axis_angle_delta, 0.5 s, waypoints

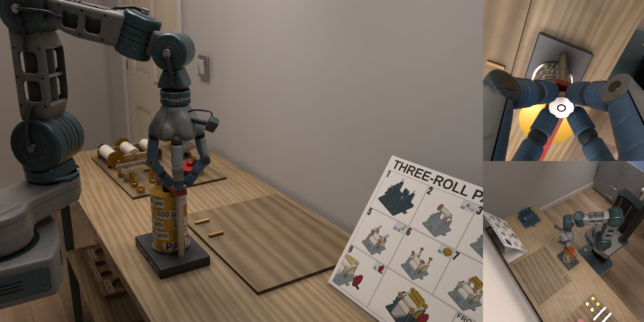R 410 -75 214, 0 0 -100, -92 39 0, 19, tips 0 -20 156, 17 0 158, 0 18 157, -21 0 158. Base. Camera 77 -904 562, 48 82 -33, 87 -50 1

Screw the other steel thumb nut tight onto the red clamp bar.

position: 0.1 0.0 0.0; rotation: 0.00 0.00 1.00 33.4; gripper: 3.4; thumb: 0.0 -0.8 0.0; index: 1.1 0.0 0.0; middle: 0.0 0.9 0.0; ring: -0.7 0.0 0.0
base: 0.0 0.0 0.0
